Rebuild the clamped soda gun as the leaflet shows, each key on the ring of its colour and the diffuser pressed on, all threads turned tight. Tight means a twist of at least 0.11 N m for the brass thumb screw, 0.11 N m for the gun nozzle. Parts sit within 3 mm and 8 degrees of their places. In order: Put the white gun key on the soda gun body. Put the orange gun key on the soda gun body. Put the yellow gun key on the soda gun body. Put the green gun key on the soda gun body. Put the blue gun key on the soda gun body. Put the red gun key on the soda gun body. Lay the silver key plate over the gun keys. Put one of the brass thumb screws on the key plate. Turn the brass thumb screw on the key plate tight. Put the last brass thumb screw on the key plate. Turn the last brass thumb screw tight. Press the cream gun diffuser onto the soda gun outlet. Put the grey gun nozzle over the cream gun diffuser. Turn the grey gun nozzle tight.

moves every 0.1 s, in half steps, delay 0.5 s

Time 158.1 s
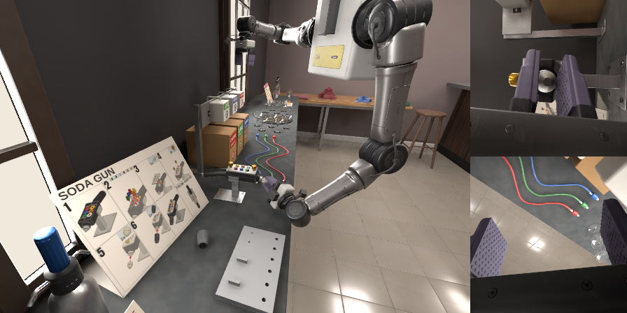C525 R513514560496600496443501582094e573474619 L534614436454484587465594499019e619572408

L484494504
L480492506
L474490508
L470488508
L468486510
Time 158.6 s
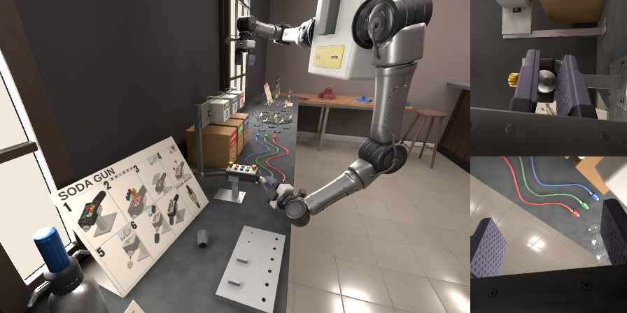C525 R513514560496600496443501582094e573474619 L534614436454484587465594499019e619572408

L466486510
hold
L464486510
L466486510
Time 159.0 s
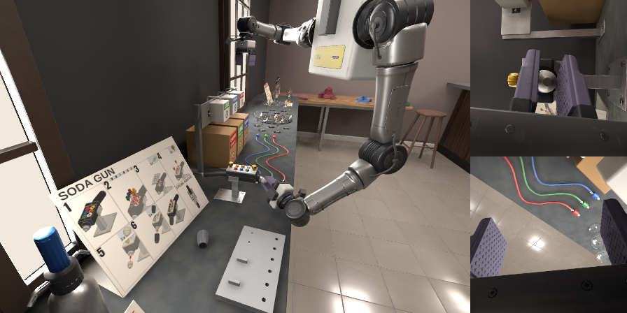C525 R514514560497600496443501582094e573474619 L534614436454484587465594499019e618572408

L476490508
L486494504
L496496502
L502500500
L506500500
